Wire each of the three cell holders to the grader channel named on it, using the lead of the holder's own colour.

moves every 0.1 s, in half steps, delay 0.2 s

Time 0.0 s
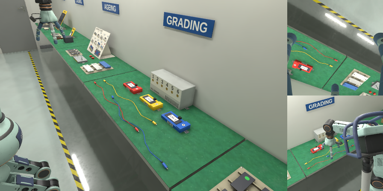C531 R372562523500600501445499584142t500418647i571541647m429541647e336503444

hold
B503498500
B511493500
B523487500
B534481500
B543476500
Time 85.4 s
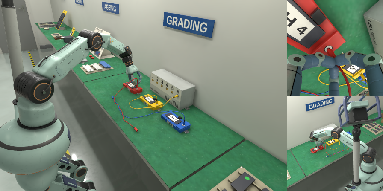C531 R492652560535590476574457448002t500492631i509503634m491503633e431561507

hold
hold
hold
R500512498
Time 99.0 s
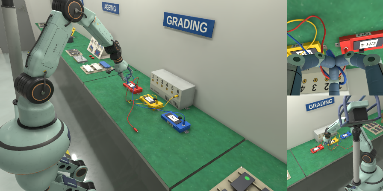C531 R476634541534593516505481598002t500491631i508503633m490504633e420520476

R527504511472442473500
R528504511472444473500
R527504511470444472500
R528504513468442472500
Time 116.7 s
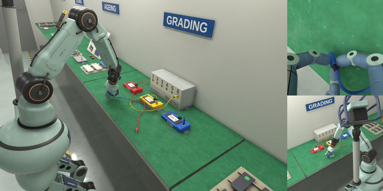C531 R445662534476590536551543426010t500483632i510505632m490505631e433530480

R503482496
R505478495
R505472493m508497495
R503474492t500504498
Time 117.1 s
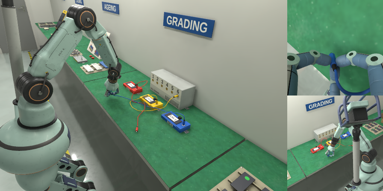C531 R446659534476590536551543426008t500484631i509505631m491505631e432529479

R503482496
hold
Ri491497494
hold
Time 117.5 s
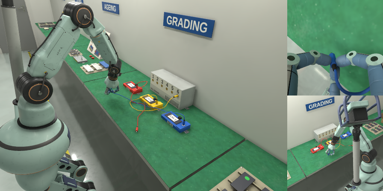C531 R446654533476590536551543426008t500484631i509505631m491505631e430525476

R502498500m509498495
R508482501501504494500
R517462507502508486500
R528440511507516475500
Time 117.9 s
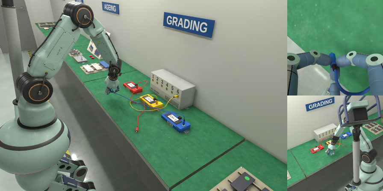C531 R447654533477590536551543426008t500484631i509505631m491505631e430525476

R540422515508524467500
R546414518511530461500
R555416522515536460500
R566430528519542461500
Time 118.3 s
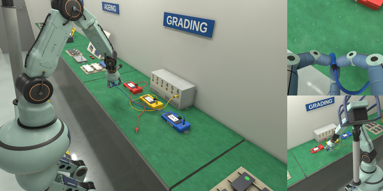C531 R455640536500591542548537420008t500484631i509505631m491505631e421517469

R580444530521546459500
R587466534523546463500i491497494
R593484539526544466500
R598496544533544465500
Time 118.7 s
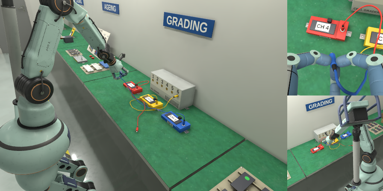C531 R471625542540578548532537413008t500484631i509505631m491505631e413512464

R598506542535542465500
R599512540537538466500
R599520538538534468500
R593538537538530470500
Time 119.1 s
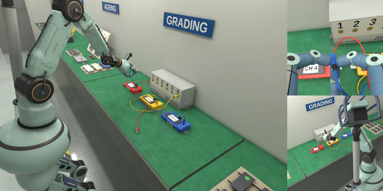C531 R493624550571554546515552416008t500484631i509505631m491505631e420519475

R582558533535524472500
R551576521526516478500
R523586510517510487500m509498495
R506576503507504493500t500506497i491495495m509495495
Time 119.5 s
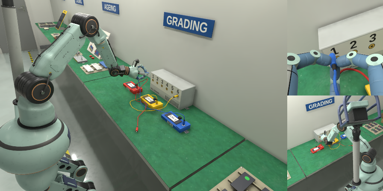C531 R512631558588526541512570430008t500484631i509505631m491505631e431539491

R502554500503502496500
R502530498
Ri490495494m510495494
Rt500507496
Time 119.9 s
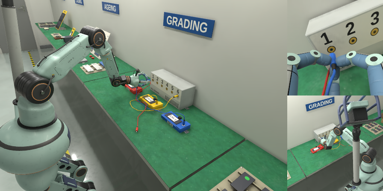C531 R513645559590520539512574433008t500484632i509505632m491504631e436555500

hold
R500502500
R506502503502498498500
R511500506503496496500
R513500506
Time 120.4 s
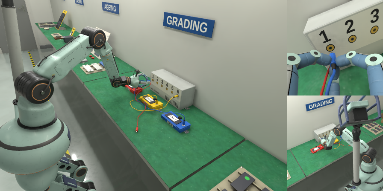C531 R513645559590520539513574434008t500484632i509504632m491504632e437556500

R513500506
R511500508
R509500506
R508500503497504504500
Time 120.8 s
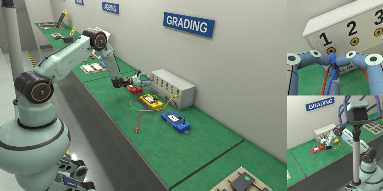C531 R516645560590518540515574434008t500484632i509504632m491504632e438558500

R506502501495508507500
R504504499494508509500
R506504499494508509500
R506504499497506508500
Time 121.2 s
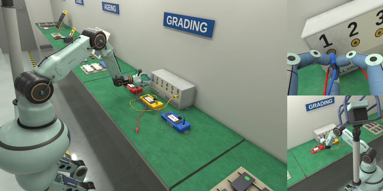C531 R517645561590522537510573432008t500484632i509505632m491504632e438558500

hold
R504504499
hold
Rt500509495i488493491m513493491
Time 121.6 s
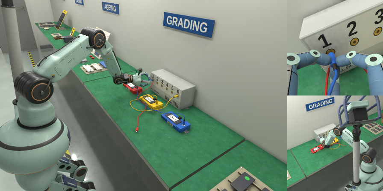C531 R517645561591525534506572431008t500484632i509505632m491504632e437556500

Rt500512493i484491487m517491487
Rt500513492i483491486m517491486
R506506499
R508508499
R510508500
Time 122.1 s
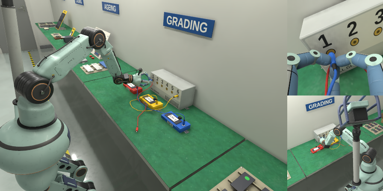C531 R517645561590525534506572431008t500484632i509505632m491504632e437556500

R512506500
R512506500
R512506500
hold
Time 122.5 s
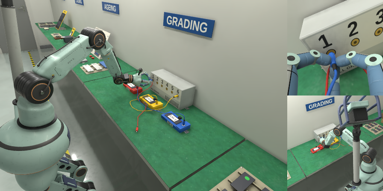C531 R518645561591525534506572431008t500484632i509505632m491504632e437557500

hold
R514508502t500514492i483490485m518490485
R516508503500500502500i482489484m519490484
R518506503
R519506505t500514492
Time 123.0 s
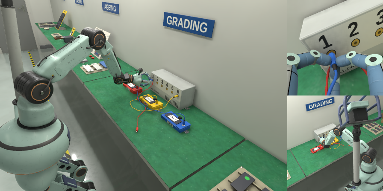C531 R518645561590525534506572431008t500484631i509505632m491505632e437557500

R521508506
R521506506
R519506505
hold
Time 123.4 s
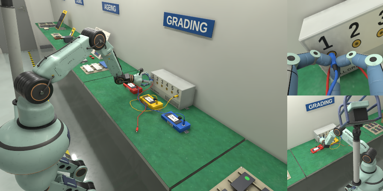C531 R519645562590525535506572431008t500484631i509505632m492505632e437558500

hold
R508504501500500500500
R498502498
R496502497500500502500
hold
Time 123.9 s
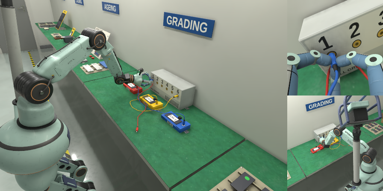C531 R519645562590525535507572431008t500484631i509505632m492505632e438558500

hold
hold
Rt500510494i488493489m512493489
Rt500500499i501501497m499501497
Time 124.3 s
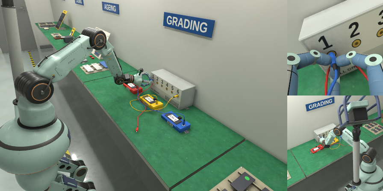C531 R519645562590525536507573432008t500484632i509505632m492505632e437557500

Rt500494501i510506500m489506500
Rt500492501i512507500m488508500
Rt500492501i512507501m488507501
Rt500497500i505503501m494503501
Rm499501501
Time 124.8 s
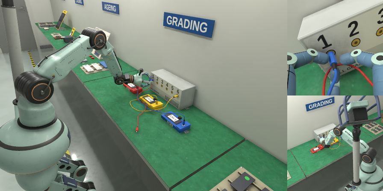C531 R519646561590526535506572431026t500478633i518510632m483510632e437557500

R498496500m501500500
R487486496
R473470493496498499500
R461446491484486501500
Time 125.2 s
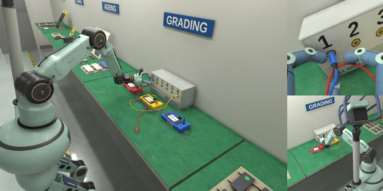C531 R518645561590526535506572431032t500476632i521512633m479512633e437557500

R456428484469476501500
R460428462455468500500
R468442439445464500500m501499500
R479460421437462499500
